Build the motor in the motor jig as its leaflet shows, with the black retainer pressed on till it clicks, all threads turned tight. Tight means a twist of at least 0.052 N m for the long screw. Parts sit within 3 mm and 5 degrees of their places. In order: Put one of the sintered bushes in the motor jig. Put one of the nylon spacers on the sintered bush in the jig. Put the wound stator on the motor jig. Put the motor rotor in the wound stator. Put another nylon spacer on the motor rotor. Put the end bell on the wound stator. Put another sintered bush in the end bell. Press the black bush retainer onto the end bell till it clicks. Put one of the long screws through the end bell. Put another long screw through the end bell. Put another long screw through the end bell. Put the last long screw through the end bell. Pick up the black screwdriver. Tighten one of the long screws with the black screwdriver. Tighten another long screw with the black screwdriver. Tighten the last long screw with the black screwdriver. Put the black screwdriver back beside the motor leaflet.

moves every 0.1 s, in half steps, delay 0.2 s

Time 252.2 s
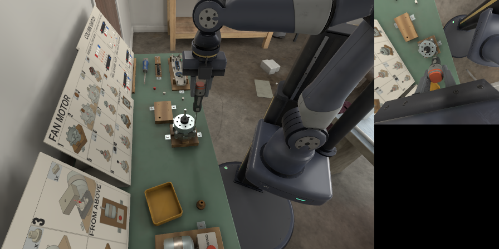C548 R514600371499600501600501499030e596526356

R497524500497544500500
R497524500497544500500
R497524500499544499500
R496524501499544499500
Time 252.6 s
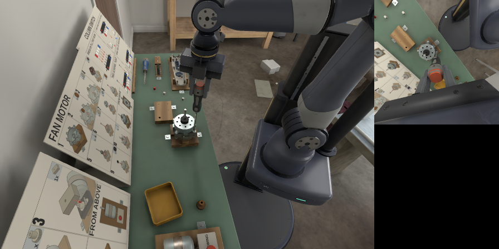C548 R513600371499600501594501467030e596526356

R496524501499544499500
R496524501499546499500
R497526500497544500500
R499526501499544501500
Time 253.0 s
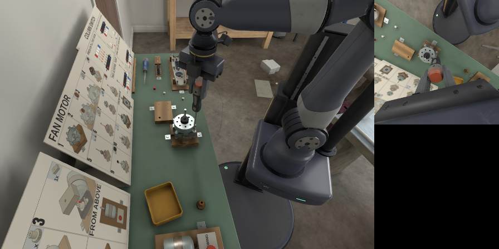C548 R512600371500600501581501441030e595526356

R499524501500542500500
R499524501499528499500
hold
hold
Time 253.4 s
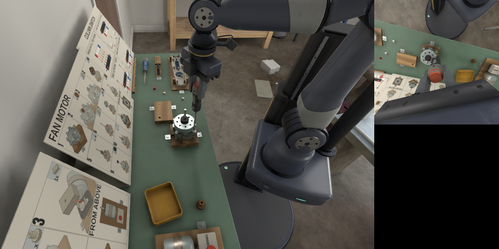C548 R512600372499600501559501420030e594526357

hold
R500524500500514500500
R500526500500540500500
R499526501499544499500
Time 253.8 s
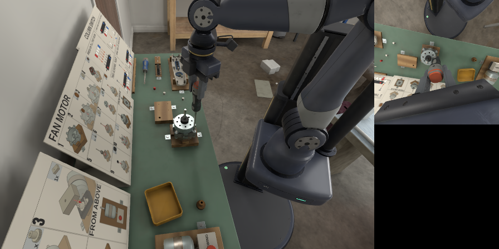C548 R512600372499600500556501417030e594526357

R500526500499524499500
hold
hold
hold
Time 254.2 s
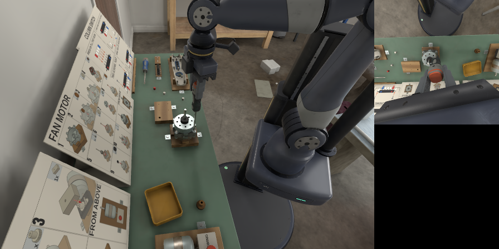C548 R512600372499600501539501408030e594526357

R500524500499516499500
R500524500499540499500
R500524500499544499500
hold
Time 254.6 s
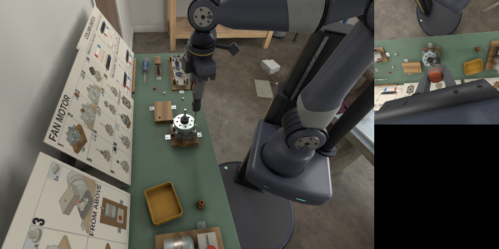C548 R511600372499600501526501403030e594526357

R500524500499508499500
hold
hold
R501508499
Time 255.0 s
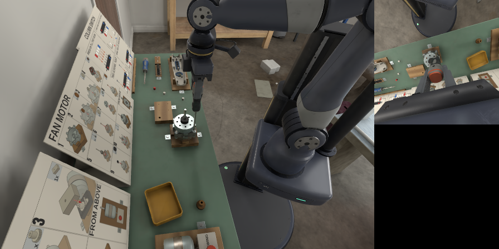C548 R511600372499600500517501401030e594526357

R501494499500496500500
R502490496500470500500
R502490496500440500500
R503494494500414500500
R503496494500398500500
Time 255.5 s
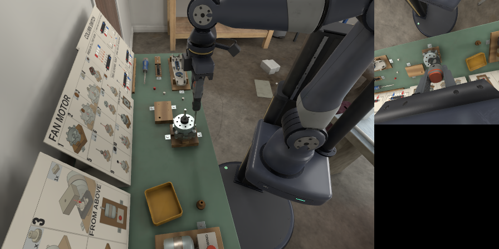C548 R512599372499600500532501405030e594526356

R503496494500390500500
R504496496499390499500
R506496497499390499500
R507496499500390500500
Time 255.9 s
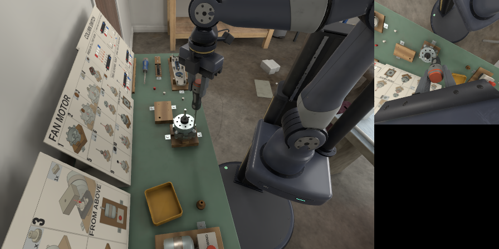C548 R512598371499600500584501446030e595526356

R507496499500388500500
R507498502500388500500
R506498503500390500500
R506500503500390500500
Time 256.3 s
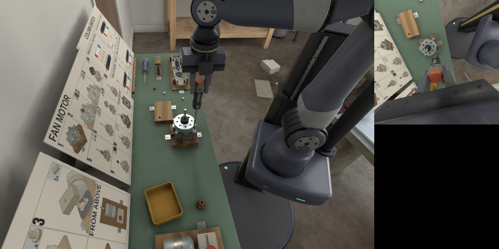C548 R514597371500600500593500537030e597526356

R504500504500392500500
R504500507500390500500
R504500507500388500500
R503500506500390500500
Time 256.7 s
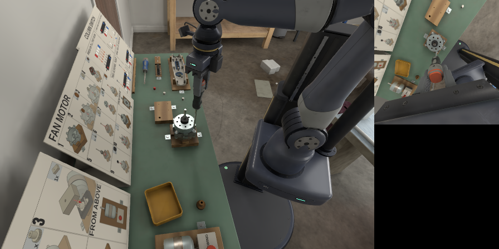C548 R515597372500600500535500594030e597526356

R500500506500388500500
R497500506501390501500
R497500506501390501500
R498500504500390500500
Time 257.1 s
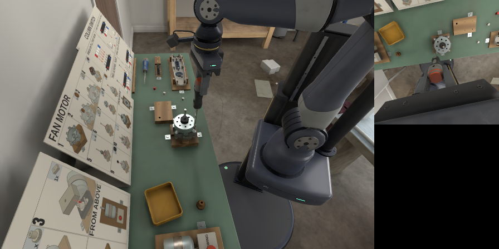C548 R515597373500600500453500588030e597526356

R494500503500390500500
R493500501500390500500
R494498500500390500500
R494498500500388500500
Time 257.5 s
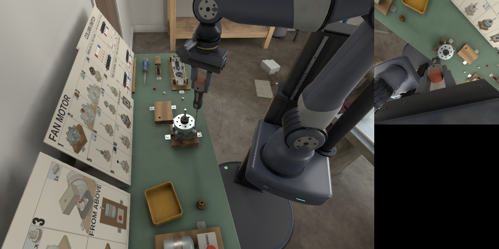C548 R514597374500600500403500525030e596526356

R494500500501390501500
R494500497500394500500
R496500496500406500500
R497500497500424500500
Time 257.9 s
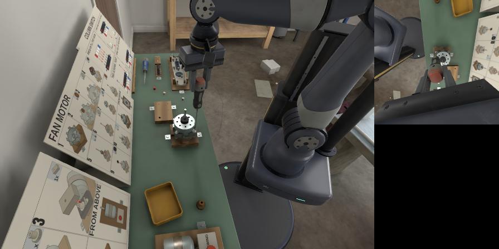C548 R513597374500600500417500444030e595526356

R499500499500456500500
hold
hold
R501498499500500500500
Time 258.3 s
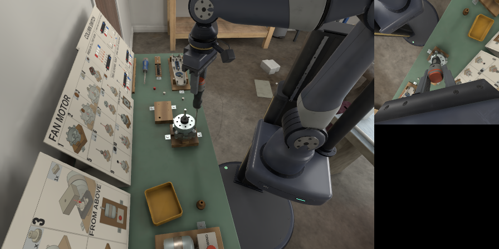C548 R512597374500600500451500413030e595526356

hold
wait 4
R500500500
R497502500
R497504500
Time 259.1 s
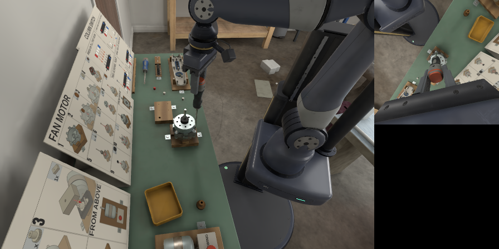C548 R512597374500600500451500413030e595526356

R497504500
R500506500
R501508499
R501510499
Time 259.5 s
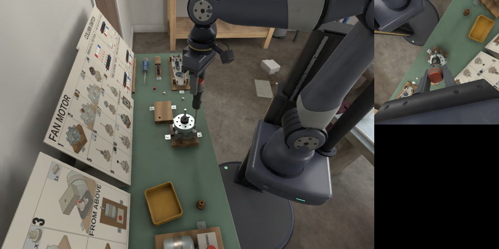C548 R512598374500600500451500413030e594526357

R500510500
R500510500
R500508500
R500500500
